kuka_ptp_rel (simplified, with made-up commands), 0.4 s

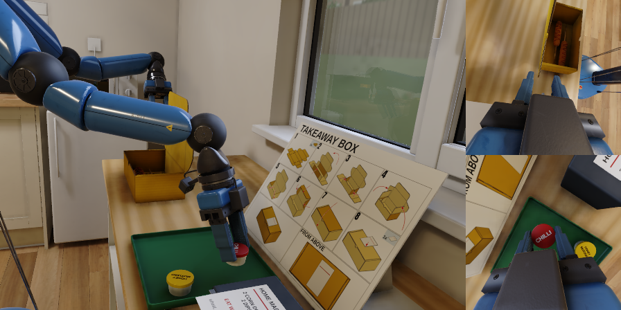R joints 26 36 47 -9 -65 26, 628 -516 64, 22 -26 -94, -75 -66 0, 46. L joints 16 37 62 40 -108 -95, 624 229 196, -1 -64 -77, -100 -2 2, 39. Torso joints 757. Base. Camera 373 -1097 417, 37 89 -26, 93 -36 7

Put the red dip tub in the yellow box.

R: PTP_REL {A1 0.00, A2 -0.74, A3 5.08, A4 0.27, A5 -4.32, A6 -0.70}
R: GRIP(41.8)
L: PTP_REL {A1 -0.05, A2 0.06, A3 -0.12, A4 -0.03, A5 0.06, A6 0.01}
